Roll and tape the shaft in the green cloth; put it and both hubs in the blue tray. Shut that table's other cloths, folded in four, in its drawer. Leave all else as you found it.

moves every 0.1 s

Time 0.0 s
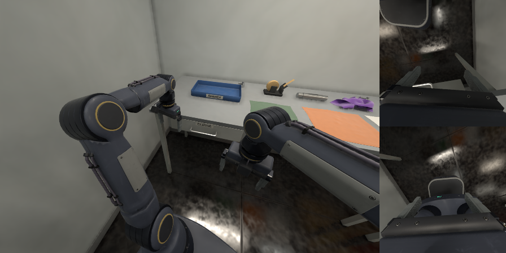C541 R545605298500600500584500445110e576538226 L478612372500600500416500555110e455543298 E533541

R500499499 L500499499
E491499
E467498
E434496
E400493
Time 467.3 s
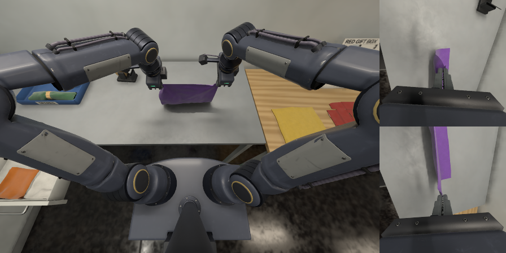C563 R535607351499595531498469595002e573530267 L470610350499595532498468595002e425534271 E500563

R501513473496500500500 L500514473495500500500
R501513474496500500500 L501513474495500500500
R501513474495500500500 L501513474495500500500
R500513475495500500500 L500513474496500500500
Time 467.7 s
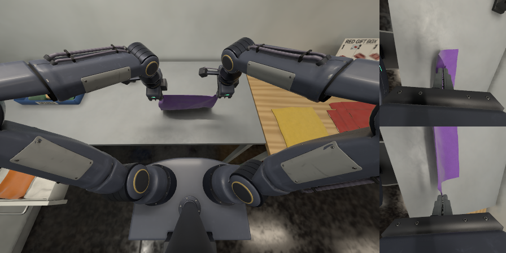C563 R536613340500597525498475597002e576530263 L470616339499597525498475597002e424533267 E500563

R500513476495500500500 L500513475496500500500
R500511478496500500500 L500511478496500499500
R501510481497500500500 L501510481496500499500
R501509482497500500500 L500510482497500500500
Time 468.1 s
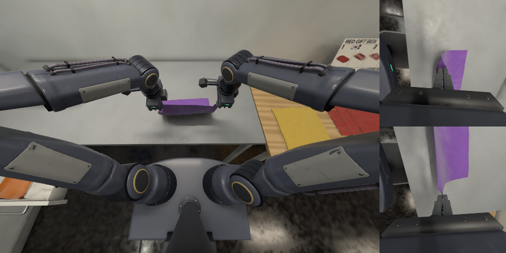C563 R536618331499598519498481598002e577530260 L470621330500598520498480598002e424533263 E500563

R501508483497500500500 L500509483497500500500
R500507485 L500507485497500500500
R500506488498500500500 L500505488
R500503493 L500503493
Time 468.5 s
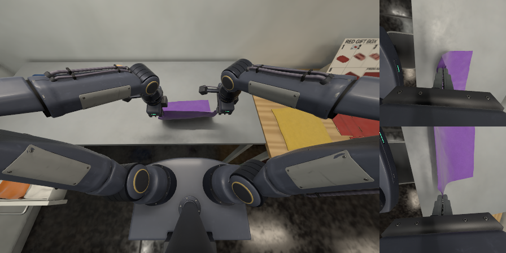C563 R536621326499599516498484599002e578530259 L470624325500599516498484599002e424532262 E500563

hold
hold
L500499499
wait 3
L500499500499500500500
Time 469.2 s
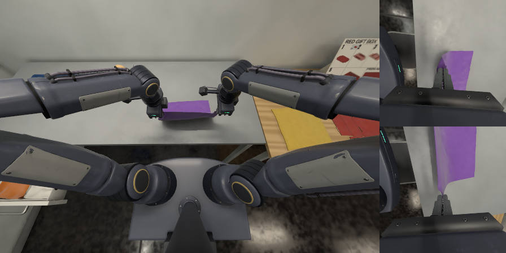C563 R536621325499599516498484599002e578530259 L470625324500599516498484599002e424532261 E500563

R500501503499500500500 L499500502498500500500
R499502507497499500500 L498501506497499500500
R497505514495499499500 L497503512496499500500
R496507519495499499500e481499525 L497504518494499500500e497507527
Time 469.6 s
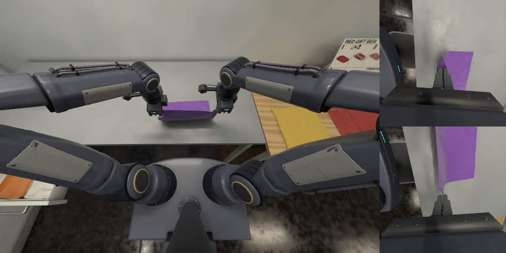C563 R535623329500599512497488599002e575530264 L470625327500599512497488599002e424533266 E500563

R496508522494499500500 L496504520493498500500e496509531
R496508522494498500500 L496504521493498500500
R497509522494498500500 L496506521494499500500
R497509522494498500500 L496508520493499500500
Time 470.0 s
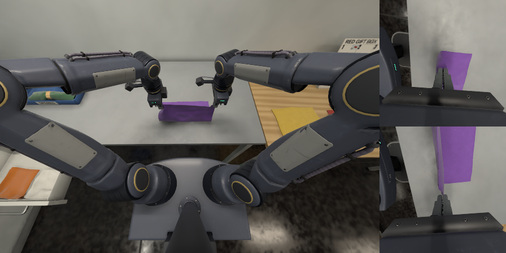C563 R534626338500600503495497600002e568531276 L468627336500600502495498600002e423537279 E500563

R497510521494499500500 L496509519493498500500
R497511520494499499500 L497511518494498499500
R497512520494499499500 L497512518494499499500
R497513520494499499500 L497513517494499500500
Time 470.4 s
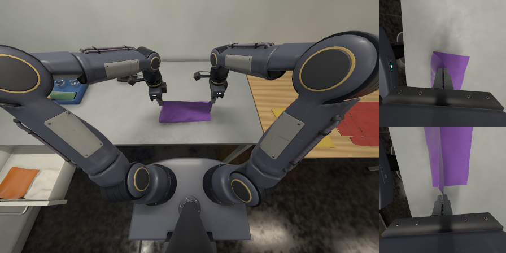C564 R532631347501600493493507600002e562535288 L467632344501600492493508599002e423543290 E500563

R497514519494499500500 L497513516494499500500
R497514518493499500500 L497514516494499500500
R497514517494499500500 L497514514494499499500
R498514516495499499500 L498514512495499499500
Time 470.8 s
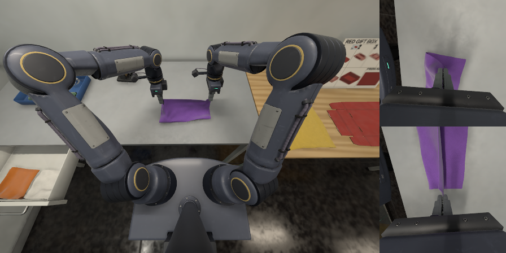C564 R531637355501599484492516598002e557542300 L465638351501599483492517598002e424549300 E500563

R498515514495499499500 L498514511495499500500
R498515513494499499500 L498514511495499500500
R498516513494500500500 L498515511494499500500
R499515512494500500500 L498515510494500499500
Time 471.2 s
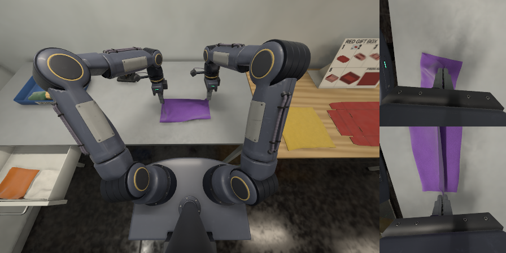C564 R530644361502597475491525596002e553551310 L464645356502597475490525596002e426556309 E500563

R499514510495499500500 L499513508495500499500
R499512508496499499500 L499511506496499500500
R499511507496500499500 L500510505497500500500
R500510506497500499500 L500509504497500500500
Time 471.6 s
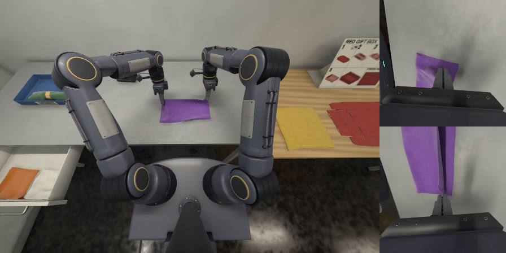C564 R529649365503595469490531594002e551558317 L464650359503595469490531594002e427562314 E500563

R500511505497500500500 L500509505497500500500
R500510505496500500500 L500509505496500500500
R500509504496500500500 L500509503497500500500
R500507503497499500500 L500507502498499499500
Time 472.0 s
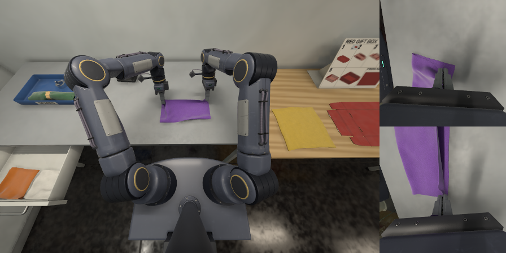C564 R529654368503593464490537593002e549565321 L464654361503593464490536593002e429567318 E500563

R500504501 L499503501
L500500499499500500500
hold
hold
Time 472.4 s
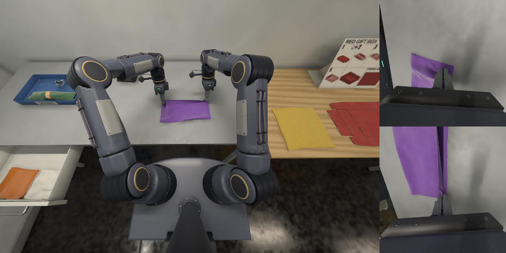C564 R529655368504593463490538592002e549567322 L464655362504593463490537592002e429569319 E500563

hold
L500500501
L499500502
R500500499 L499500505
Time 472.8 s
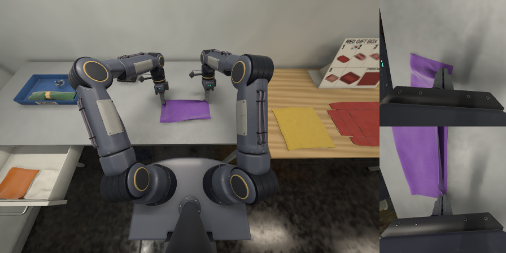C564 R529655368504593463490538592002e549566322 L464655362504593463490537592002e429569319 E500563

R500501499 L499500506
L499500506
R501500499 L499500503
L500500501
